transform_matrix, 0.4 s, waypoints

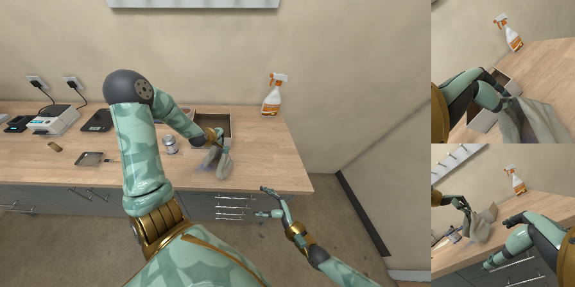R 346 84 80, -36 90 -26, 93 37 0, 81, tips 13 -10 103, 18 87 105, 3 89 105. L 395 329 142, 23 -8 -97, -84 -51 -16, 0, tips 10 -25 104, 16 -33 102, 5 -38 52. Camera 109 59 602, 44 48 -76, 73 -68 0
right matrix: -0.097 0.927 -0.361 0.346 0.240 0.374 0.896 0.084 0.966 0.001 -0.259 0.080; gripper: 0.081; thumb: 0.013 -0.010 0.103; index: 0.018 0.087 0.105; middle: 0.003 0.089 0.105
left matrix: 0.482 -0.844 0.235 0.395 -0.855 -0.511 -0.083 0.329 0.190 -0.161 -0.968 0.142; gripper: 0.000; thumb: 0.010 -0.025 0.104; index: 0.016 -0.033 0.102; middle: 0.005 -0.038 0.052

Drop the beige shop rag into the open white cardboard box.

right matrix: -0.097 0.928 -0.361 0.346 0.240 0.373 0.896 0.084 0.966 0.000 -0.259 0.080; thumb: 0.013 -0.010 0.104; index: 0.018 0.089 0.105
left matrix: 0.412 -0.874 0.258 0.404 -0.903 -0.429 -0.011 0.335 0.121 -0.229 -0.966 0.209; thumb: 0.017 -0.062 0.084; index: 0.023 -0.005 0.077; middle: 0.005 -0.038 0.053
